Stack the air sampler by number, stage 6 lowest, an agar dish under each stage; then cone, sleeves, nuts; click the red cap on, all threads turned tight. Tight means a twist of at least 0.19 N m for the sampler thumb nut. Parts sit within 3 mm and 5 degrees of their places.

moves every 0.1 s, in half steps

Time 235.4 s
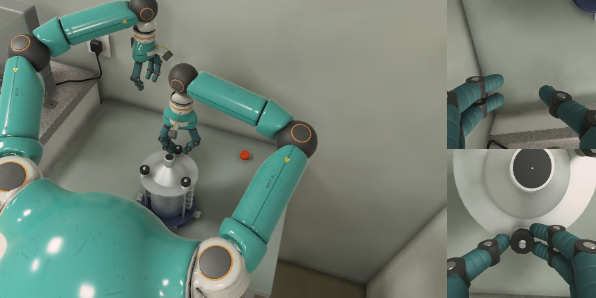C546 R492698428498600495401499513020t500480646i512517647m488517647e560648397 L463682479499600500458500409037t500528646i512473646m488474646e400644445

Rt500515495i500492497m500488496
Rt500523490i500485493m500481493
Rt500523489i500484492m500481492
R500500500501504498500i500484493m500481492
R500498500501522498500t500522490
R502498501501544498500
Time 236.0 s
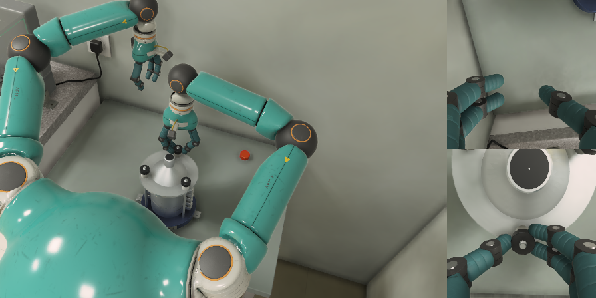C546 R492698428498600496402499519016t500482645i512515646m488517647e560647397 L463682479499600500458500409037t500528646i512473646m488474646e400644445

R502498501499556497500m500480492e499480493
R502498501499554497500t500523489i500484493m500479491
R502498501501534498500t500525488i500483493m500476490
R502498501500514500500t500528485i500481491m500474488
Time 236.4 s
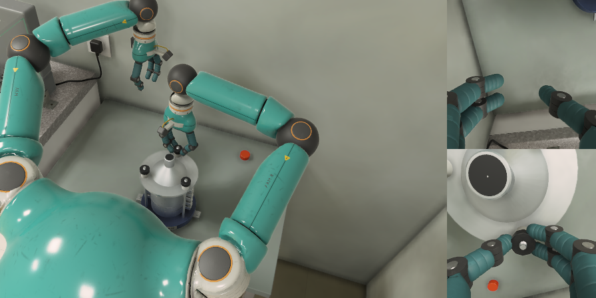C546 R492698427499600496414501550015t500483645i512513645m488517647e559644396 L463682478499600500458500409037t500528646i512473646m488474646e400644445

Rt500529484i500481491m500472487
hold
R501498503500506500500
R501498503501524498500
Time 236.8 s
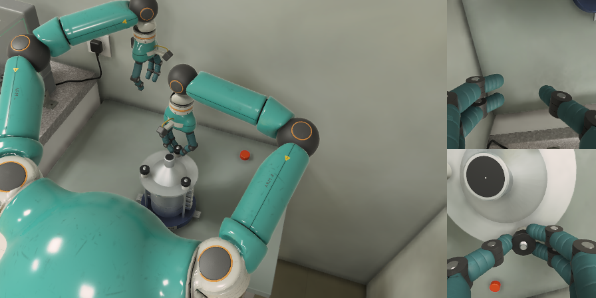C546 R492698427498600496415501552014t500484645i512513645m488517647e559644396 L463682479499600500458500409037t500528646i512473646m488474646e400644445

R501498503499546497500
R501498503499556497500
R503498503499556497500
R505498504501538498500i500485492m500470486
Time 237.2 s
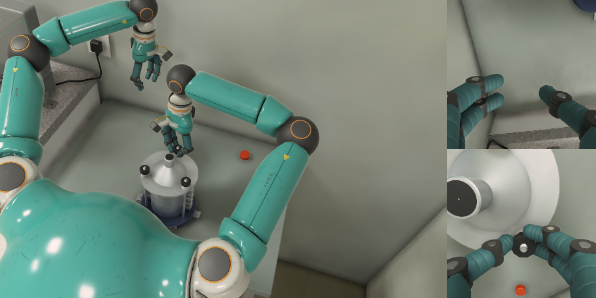C546 R491698427498600495437503578012t500484644i512509644m488518647e559643395 L463682478499600500458500409037t500528646i512473646m488474646e400644445

Ri500488494
hold
hold
R508496506t500521490i500492496m500476490
R508494506t500507498i500497499m500491498
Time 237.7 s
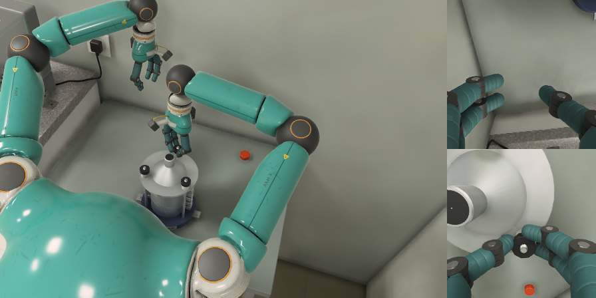C546 R491698427498600496442503581012t500484644i512509644m488519647e559642395 L463682478499600500458500409037t500528646i512473646m488474646e400644445

Rt500499500i500501500m500501500
R508490506t500498500i500502500m500502500
R506484505t500497499i500503499m500502499
R508472506t500496499i500503499m500503499
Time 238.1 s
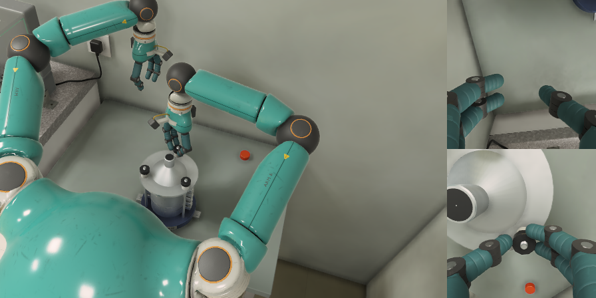C546 R492696427499600496443503582019t500481644i512513645m488522647e559642395 L463682479499600500458500409037t500528646i512473646m488474646e400644445

R517452512t500490500i500513500m500507499e501476487
R527444519502498501500t500492501i500515501m500505500e502474486
R544480533i500511501e517496488
R563526546501500498500
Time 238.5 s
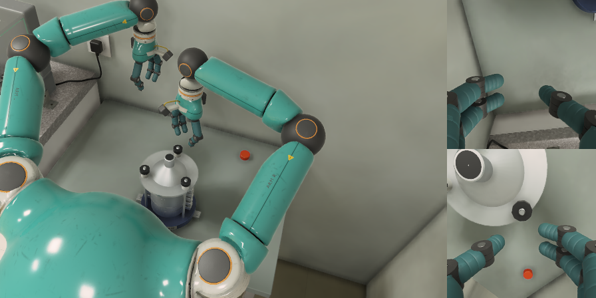C546 R499690433499600497442502582036t500473645i512526646m488527647e560638392 L463682478499600500458500409037t500528646i512473646m488474646e400644445

R573554553501502498500
R571562552
R571562552i500500501
R569562551503502499500
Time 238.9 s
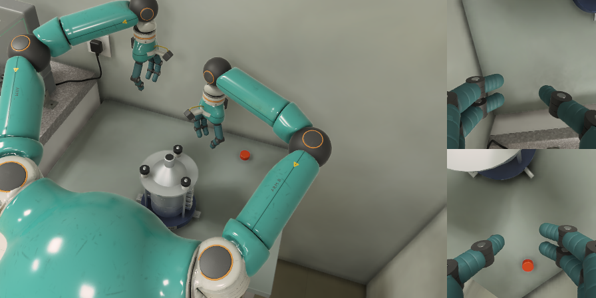C546 R514703444499600497443502582037t500473645i512527646m488527647e567647392 L463682479499600500458500409037t500528646i512473646m488474646e400644445

R567562550
R569562551e513530499
R569562551503500499500
R569562551
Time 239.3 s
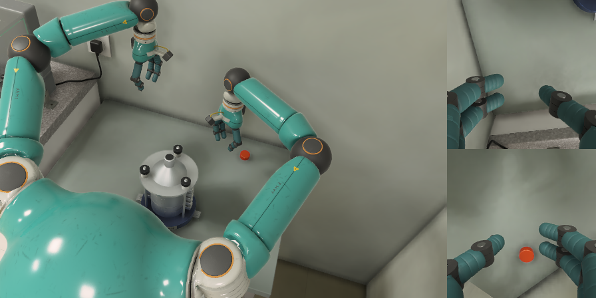C546 R529716455499600498444501583037t500473645i512527647m488527647e569655393 L463682479499600500458500409037t500528646i512473646m488474646e400644445

R567562550503502499500
R569562551
R565558547
R555550542503500499500
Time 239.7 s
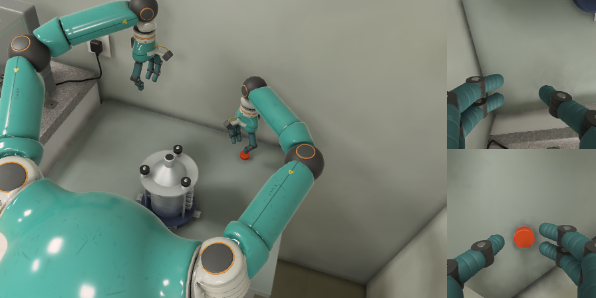C546 R544729466500600499444501583037t500473645i512527647m488527647e568664395 L463682479499600500458500409037t500528646i512473646m488474646e400644445

R541536531
R527522519
R511510509
hold
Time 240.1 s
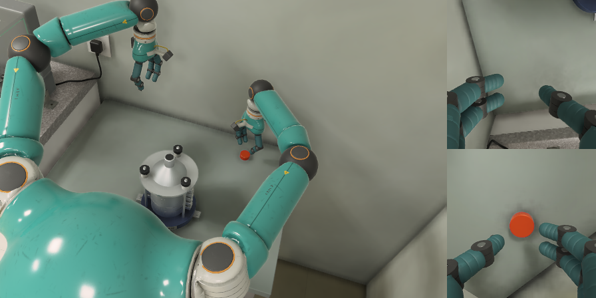C546 R548734469500600500444500583037t500473645i512527647m488527647e566668397 L463682479499600500458500409037t500528646i512473646m488474646e400644445

hold
hold
R500510500t500495501i500504500m500504500
R501522498502502501500i500505500m500505500
R499536497t500496500
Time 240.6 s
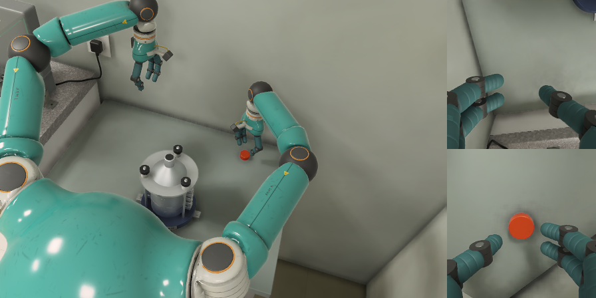C546 R548736469500600500445500583043t500469646i512529647m488529647e567669397 L463682479499600500458500409037t500528646i512473646m488474646e400644445

R499544497e499514502
R498540499
R500526500
R500514500
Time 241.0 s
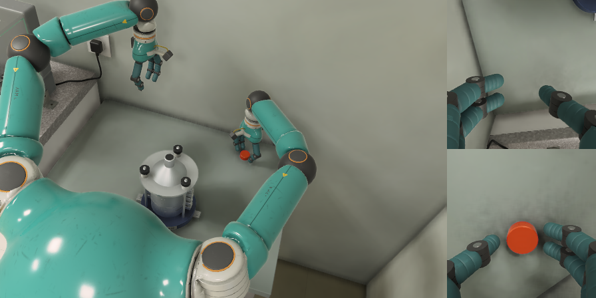C546 R548744469500600501445499584046t500468645i512532647m488532647e567672397 L463682479499600500458500409037t500528646i512473646m488474646e400644445

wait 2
R500500500
Rt500504500i500495500m500495500
Rt500512500i500487500m500487500
Rt500512500
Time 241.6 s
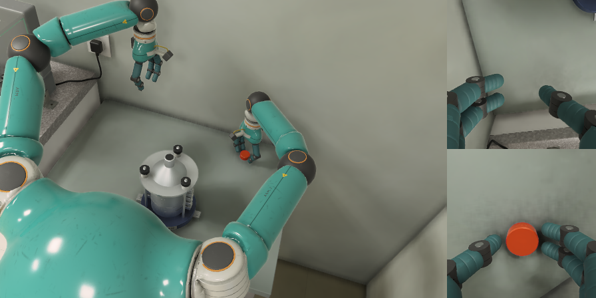C546 R548744469500600501445499583038t500472646i512527647m488527647e567673397 L463682479499600500458500409037t500528646i512473646m488474646e400644445

Rt500503499i500497499m500497499
Rt500513495i500490496m500490496
Rt500524490i500481493m500481493
R500498500t500530486i500476491m500476491
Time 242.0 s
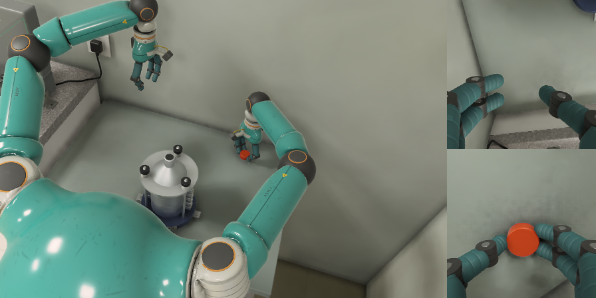C546 R548744469500600501445499583026t500478645i512521646m488521646e567673397 L463682479499600500458500409037t500528646i512473646m488474646e400644445

R500486500t500529486
R498468499t500529486m500477491
R494440495
R488418488
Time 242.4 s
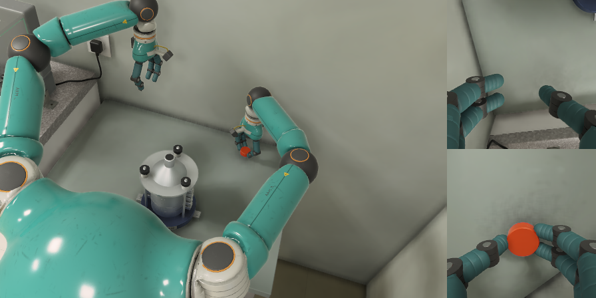C546 R548737469500600501445499583025t500479644i512521646m488521646e567669397 L463682479499600500458500409037t500528646i512473646m488474646e400644445

R476406476
R459408464498500499500e513446480
R445418451e512442479
R439430442
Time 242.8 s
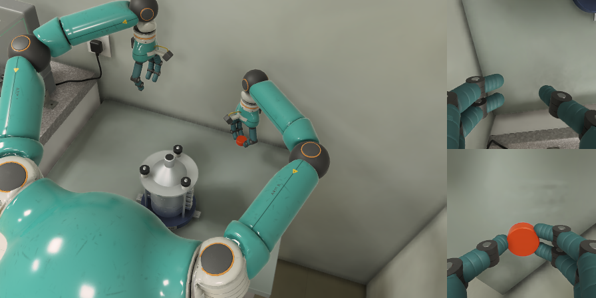C546 R540718461500600501445499583025t500479644i512521646m488521646e570658393 L463682479499600500458500409037t500528646i512473646m488474646e400644445

R432438437
R430444436
R430442436
R428442435
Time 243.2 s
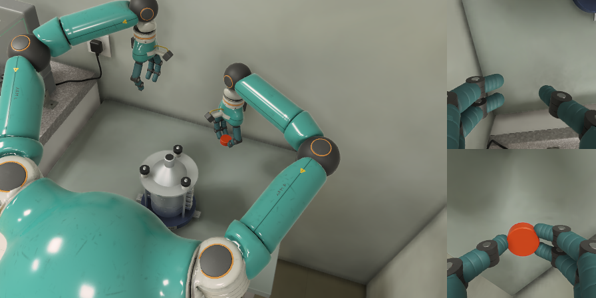C546 R525705448500600501445499583025t500479644i512521646m488521646e572650389 L463682479499600500458500409037t500528646i512473646m488474646e400644445

R429444433e488458492
R428446435
R428446435
R429446433
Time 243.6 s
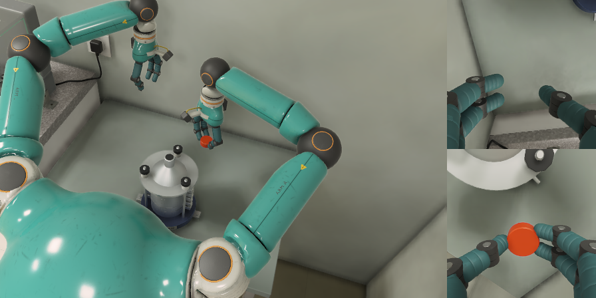C546 R510693433500600501445500584025t500479644i512521646m488521646e569641388 L463682479499600500458500409037t500528646i512473646m488474646e400644445

R429446433
R427448434e465456500
R430454436e461454500
R437462441
